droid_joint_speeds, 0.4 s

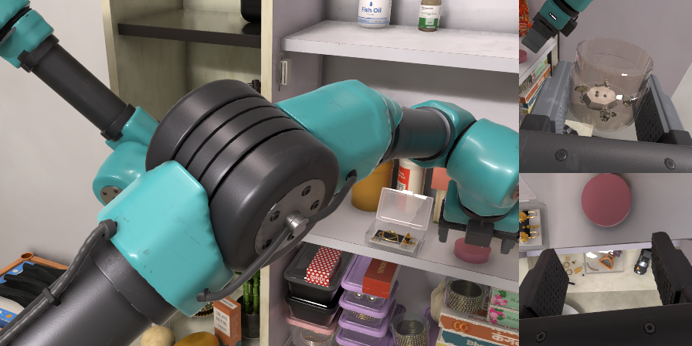R joints -5 49 60 -4 41 -27, 864 -221 1037, 50 30 -82, 50 -87 -1, 74. L joints -11 32 113 121 56 -160, 584 -49 1127, 52 -85 8, -85 -52 -1, 55. Camera 174 -567 1444, 58 71 -40, 78 -63 0

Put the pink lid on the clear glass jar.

[0.01, 0.15, -0.15, 0.01, 0.00, -0.02, 0.21, 0.00, 0.00, 0.00, 0.00, 0.00, 0.00, 0.50]
